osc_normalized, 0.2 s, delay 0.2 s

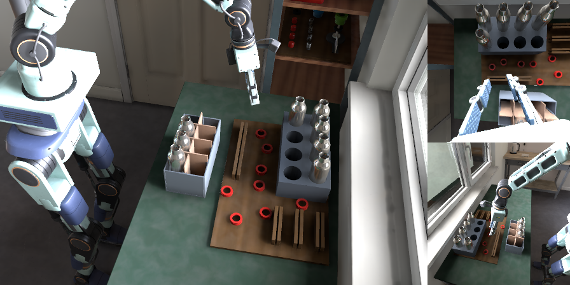R 587 161 244, 20 7 -98, 30 -95 0, 45. Base. Camera 669 -811 1101, -13 65 -75, 98 21 1

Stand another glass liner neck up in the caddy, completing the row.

[0.278, 0.136, 0.000, 0.006, -0.008, -0.003, 0.34, 0.000, 0.000, 0.000]
